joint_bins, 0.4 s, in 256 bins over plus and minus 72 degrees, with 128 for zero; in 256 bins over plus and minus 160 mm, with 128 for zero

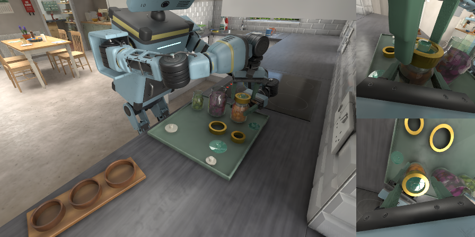R joints 108 2 -77 67 -96 100 119, 539 24 1036, -2 2 -100, -83 -56 0, 76. L joints 79 20 -59 60 -50 79 -87, 536 17 971, -33 -91 -26, -94 34 0, 71. Torso joints 458. Base. Camera 742 -659 1381, -53 63 -57, 78 63 -2

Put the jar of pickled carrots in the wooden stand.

129 128 126 127 130 127 47 175 128 128 128 128 128 128 128 142 128 128 128 128
